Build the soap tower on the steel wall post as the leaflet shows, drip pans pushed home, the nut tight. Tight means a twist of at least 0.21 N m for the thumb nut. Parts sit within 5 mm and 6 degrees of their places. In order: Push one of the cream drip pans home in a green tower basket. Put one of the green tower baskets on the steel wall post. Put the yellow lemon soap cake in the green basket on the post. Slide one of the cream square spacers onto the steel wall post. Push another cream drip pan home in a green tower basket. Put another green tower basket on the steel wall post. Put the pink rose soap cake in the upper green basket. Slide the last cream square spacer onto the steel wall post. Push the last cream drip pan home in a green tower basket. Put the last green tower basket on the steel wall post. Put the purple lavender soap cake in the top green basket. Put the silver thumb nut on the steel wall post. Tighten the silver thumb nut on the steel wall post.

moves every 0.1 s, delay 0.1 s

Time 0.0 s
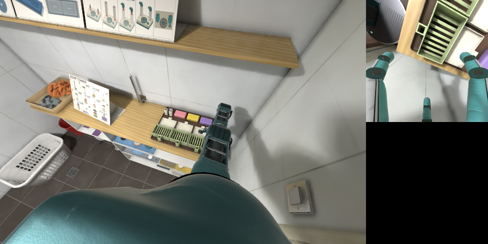C555 R550694348500600500542500591148t500416653i573542653m427542653e535611308 E525555

hold
Rt500506500i495497500m505497500
R500501499t500512500i490494500m510494500
Rt500511500i490494500m510494500
Rt500509500i491495500m509495500
Rt500506500i491495500m509495500
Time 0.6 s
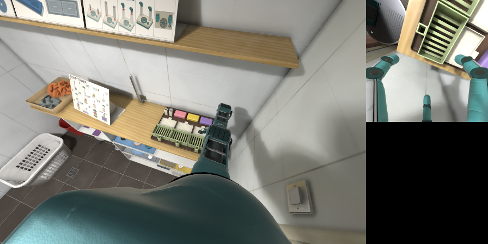C555 R550694348500600500542500591127t500428653i562536653m438536653e535611307 E525555

Rt500505500i491495500m509495500
Rt500505500i491495500m509495500
Rt500507500i491495500m509495500
Rt500508500i491495500m509495500
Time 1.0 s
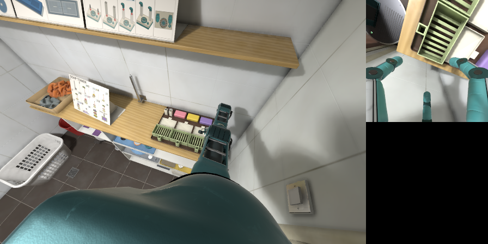C555 R550694348500600500542500591107t500435653i552530653m448530653e535611307 E525555

Rt500508500i490494500m510494500
R497499502500498500500t500508500i490494500m510494500
R491499507502494501500t500508500i490494500m510494500
R483499514504489501500t500508500i489494500m511494500
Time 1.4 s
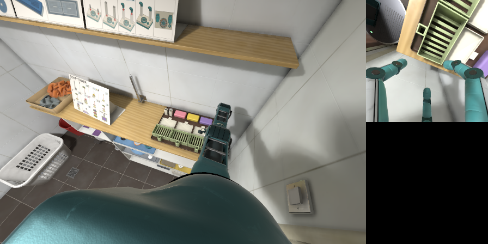C555 R550694348500600500540500591082t500445653i540523653m460523653e534611308 E525555

R473499520505483501500t500509500i489494500m511494500
R463497525507477501500t500512500i489494500m511494500
R452495529508471502500t500512500i495497500m505497500
R442495529508466503500t500513499i495497499m505497499
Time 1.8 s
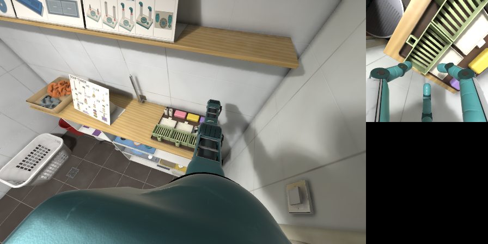C555 R537693358497600508514492599054t500458653i528516653m472516653e527611310 E525555

R432492529509461503500t500506499i498499499m502499499
R422492524509457503500t500508497i486492495m514492495
R414490518508453503500t500502500i499499500m501499500
R408488510507450503500t500503501
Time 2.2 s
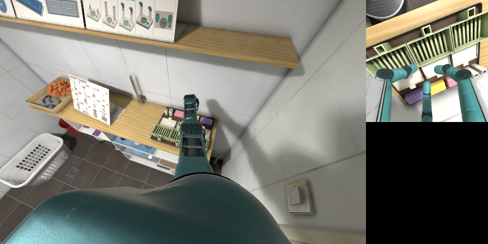C555 R506690369485598515457480588035t500469651i520512651m480512651e510612312 E525555

R404487501506448502500
R403487491505447501500t500503499i496498499m504498499
R405486482504446500500t500502500i501501500m499501500
R410486473504446498500
